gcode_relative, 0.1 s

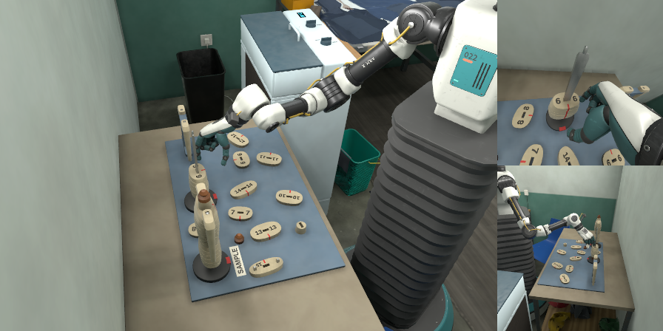R 504 -489 169, 27 14 -95, 46 -89 0, 42, tips 15 8 124, 15 86 126, 6 44 74, -10 40 66, -21 40 59. Base. Camera 1062 231 979, -52 -52 -68, -71 70 0

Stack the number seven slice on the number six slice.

G91 G1 X-2.3 Y5.9 Z-2.0 A0.0 B0.0 C-4.0 S35.6
